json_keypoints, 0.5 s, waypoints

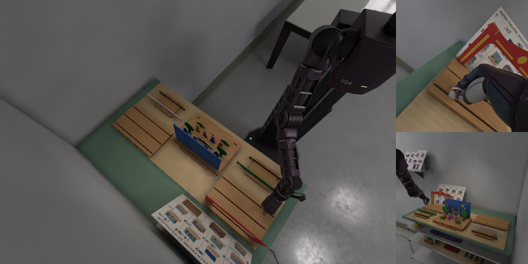R 584 -107 923, 5 -2 -100, 94 -34 5, 0, tips 12 32 104, 20 43 106, 5 44 105, -8 34 50, -18 33 45. Base. Camera 773 -382 1953, -40 -14 -90, -33 94 0
{"arm": {"points": [578.8, -104.6, 1043.1, 575.0, -103.2, 922.7, 593.8, -110.1, 923.7], "thumb": [11.9, 31.8, 104.1], "index": [19.7, 43.3, 105.8], "middle": [5.2, 44.4, 104.9], "ring": [-8.4, 34.0, 49.6], "little": [-17.9, 33.4, 44.6]}, "base": [0.0, 0.0, 0.000]}

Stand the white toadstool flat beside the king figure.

{"arm": {"points": [486.2, -167.2, 1068.7, 485.2, -167.2, 948.3, 504.2, -174.2, 949.8], "thumb": [13.5, 43.7, 100.1], "index": [17.8, 35.6, 102.8], "middle": [4.6, 39.8, 102.5], "ring": [-8.4, 35.4, 47.5], "little": [-18.2, 35.2, 43.1]}, "base": [0.1, 0.0, 0.000]}
